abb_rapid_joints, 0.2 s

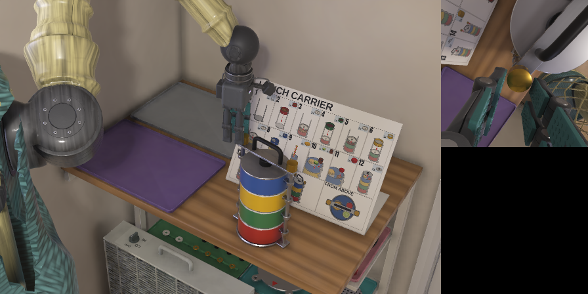R joints 131 4 -66 134 -109 45 1, 320 -605 1131, 0 0 -100, -85 53 -1, 31. Torso joints 815. Base. Camera -882 -269 1985, 79 -20 -59, -23 -97 2
MoveAbsJ [131.4,3.6,-66.1,134.4,-108.6,45.0,0.8], vmax, fine, tool0;
g_MoveTo 30.6;
Set_torso [814.8];
Set_base [0.0,0.0,0.0];

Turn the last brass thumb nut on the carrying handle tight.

MoveAbsJ [136.2,5.8,-64.2,135.3,-112.0,39.4,-24.5], vmax, fine, tool0;
Set_base [0.1,0.0,0.0];
